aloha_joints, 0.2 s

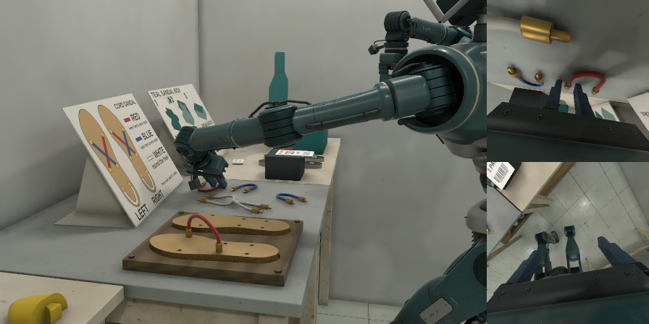R joints 121 48 -89 125 -59 97 -101, 314 -159 260, 0 0 -100, 0 -100 0, 110. L joints 72 41 -82 45 -51 68 -86, 616 281 16, 19 -68 -70, 97 26 0, 24. Torso joints 348. Base. Camera -350 1223 375, 66 -72 -21, -74 -68 0
[1.251, 0.723, -1.423, 0.779, -0.882, 1.195, -1.505, 0.22, 2.116, 0.838, -1.558, 2.174, -1.030, 1.701, -1.767, 1.00, 0.348, 0.000, 0.000, 0.000]

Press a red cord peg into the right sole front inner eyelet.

[1.248, 0.727, -1.423, 0.786, -0.882, 1.192, -1.505, 0.00, 2.116, 0.838, -1.558, 2.173, -1.030, 1.701, -1.767, 1.00, 0.348, 0.000, 0.000, 0.000]
